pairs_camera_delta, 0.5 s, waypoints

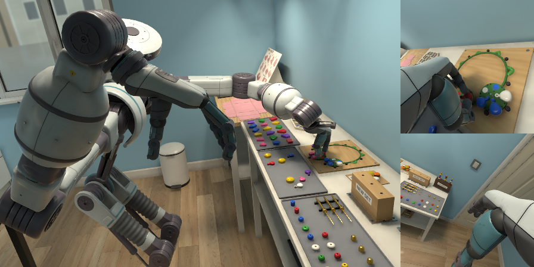R -21 29 598, 14 92 37, 98 -7 -19, 119, tips 21 -14 152, 30 130 154, 6 130 155. L 522 87 1373, 13 92 37, -61 37 -70, 6, tips 24 -38 133, 27 -74 135, 9 -56 79. Camera 1546, -13 -92 -37

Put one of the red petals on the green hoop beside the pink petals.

R: position x=+0 y=+0 z=+0 thumb thumb_x=+0 thumb_y=+0 thumb_z=+0 index index_x=+0 index_y=+0 index_z=+0 middle middle_x=+0 middle_y=+0 middle_z=+0 | L: position x=+0 y=+4 z=+1 rotation rx=+0.2 ry=+0.1 rz=-0.1 grip=-6 thumb thumb_x=+1 thumb_y=-7 thumb_z=-3 index index_x=+1 index_y=+6 index_z=-3 middle middle_x=+0 middle_y=+1 middle_z=+1
